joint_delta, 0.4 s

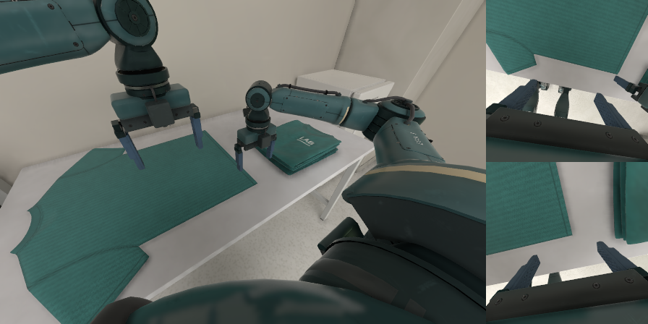R joints 86 67 -81 110 90 -96 44, 422 -318 125, 0 0 -100, -2 -100 0, 110. L joints 114 0 -88 77 113 -97 79, 409 -79 268, 0 0 -100, 0 -100 0, 110. Torso joints 253. Base. Head -34 40. Camera 99 -48 470, 63 -43 -65, -56 -83 0

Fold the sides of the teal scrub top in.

R492500497502491510501458 L489565500590493510522457 B500500500
